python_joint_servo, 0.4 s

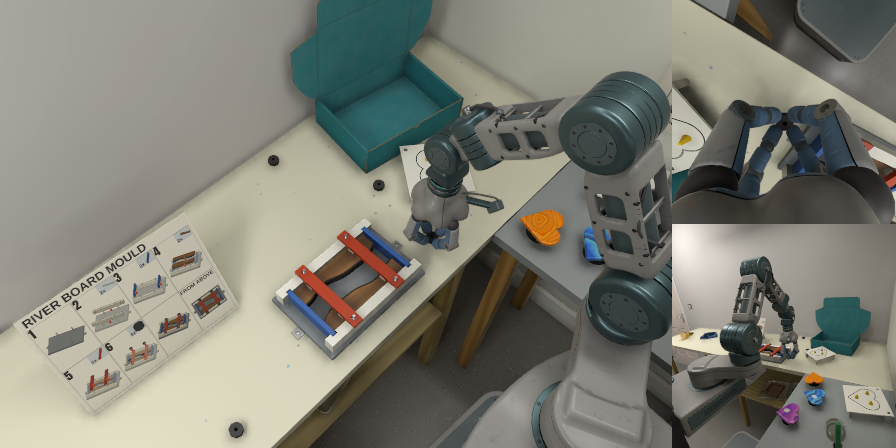R joints 63 -67 25 117 0 37 -73, 483 -119 51, 0 0 -100, 22 98 0, 17, tips 0 -18 157, 20 0 157, 0 18 157, -16 0 156. Torso joints 523. Base. Camera 111 435 1049, 43 -35 -83, -65 -76 -1
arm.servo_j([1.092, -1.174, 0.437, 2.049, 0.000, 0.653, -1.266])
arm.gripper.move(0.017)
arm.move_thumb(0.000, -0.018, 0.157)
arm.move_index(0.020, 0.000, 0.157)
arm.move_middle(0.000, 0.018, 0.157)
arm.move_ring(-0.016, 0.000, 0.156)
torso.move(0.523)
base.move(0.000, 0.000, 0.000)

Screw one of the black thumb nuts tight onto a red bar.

arm.servo_j([1.044, -1.259, 0.324, 2.083, 0.000, 0.729, -1.423])
arm.gripper.move(0.002)
arm.move_thumb(0.000, 0.001, 0.147)
arm.move_index(-0.008, 0.000, 0.140)
arm.move_middle(0.000, -0.010, 0.140)
arm.move_ring(0.009, 0.000, 0.140)
